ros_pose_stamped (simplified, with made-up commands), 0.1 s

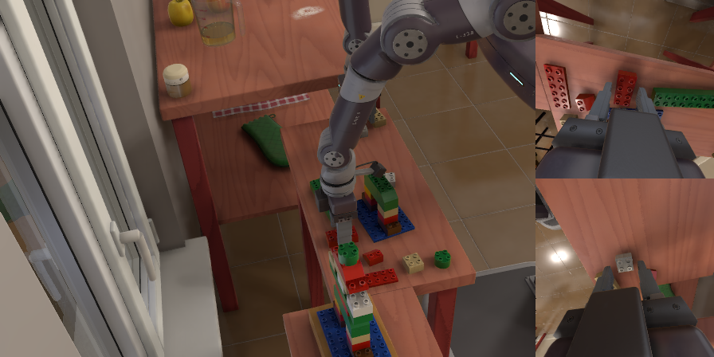R 346 -295 810, 0 0 -100, 100 -5 0, 45. L 479 48 790, 0 0 -100, 3 -100 0, 45. Base. Camera 656 958 1759, -3 -75 -65, -98 15 -12
right_pose: {position: {x: 0.3456, y: -0.2947, z: 0.8099}, orientation: {x: -0.725, y: -0.689, z: -0.001, w: 0.001}}
right_gripper: {position: 0.0452}
left_pose: {position: {x: 0.4787, y: 0.0483, z: 0.7904}, orientation: {x: 1.000, y: 0.016, z: 0.001, w: 0.000}}
left_gripper: {position: 0.0452}
base: {forward: 0.0000, left: 0.0000, turn_left: 0.000}

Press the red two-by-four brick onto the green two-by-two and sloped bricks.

left_pose: {position: {x: 0.4783, y: 0.0482, z: 0.7824}, orientation: {x: 1.000, y: 0.016, z: 0.000, w: 0.000}}
base: {forward: 0.0001, left: 0.0001, turn_left: 0.000}
